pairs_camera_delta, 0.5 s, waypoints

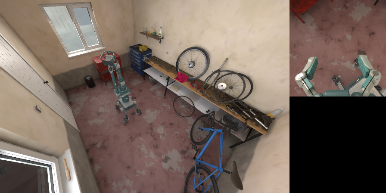R -723 -583 2215, -1 1 100, 100 -1 1, 70. Base. Camera 2279, 0 -68 -74

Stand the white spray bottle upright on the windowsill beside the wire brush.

position x=-1 y=+0 z=+0 rotation rx=+0.1 ry=+0.1 rz=-0.1 | base forward=+88 left=-111 turn_left=-16.5
